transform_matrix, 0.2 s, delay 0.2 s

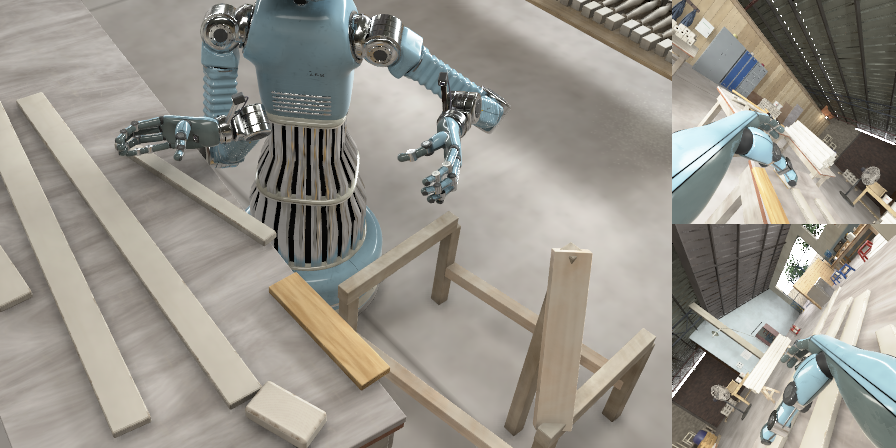R 508 -263 931, 98 -18 4, -18 -98 0, 108, tips 16 23 126, 25 155 127, 7 155 127, -11 156 122, -28 156 103. L 563 282 1005, 43 -89 -13, -90 -41 -14, 93, tips 16 -61 127, 26 -170 120, 7 -172 125, -13 -175 116, -32 -164 95. Camera 1789 259 2022, -71 -7 -70, -12 99 3
right matrix: -0.035 -0.183 0.983 0.508 0.007 -0.983 -0.182 -0.263 0.999 0.001 0.035 0.931; gripper: 0.108; thumb: 0.016 0.023 0.126; index: 0.025 0.155 0.127; middle: 0.007 0.155 0.127; ring: -0.011 0.156 0.122; little: -0.028 0.156 0.103
left matrix: -0.067 -0.899 0.432 0.563 -0.180 -0.415 -0.892 0.282 0.981 -0.138 -0.134 1.005; gripper: 0.093; thumb: 0.016 -0.061 0.127; index: 0.026 -0.170 0.120; middle: 0.007 -0.172 0.125; ring: -0.013 -0.175 0.116; little: -0.032 -0.164 0.095

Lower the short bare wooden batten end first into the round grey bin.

right matrix: -0.037 -0.182 0.983 0.508 0.007 -0.983 -0.182 -0.263 0.999 0.000 0.037 0.932
left matrix: -0.155 -0.962 0.227 0.615 -0.520 -0.116 -0.846 0.176 0.840 -0.249 -0.482 0.964; gripper: 0.094; middle: 0.007 -0.171 0.125; little: -0.032 -0.163 0.096
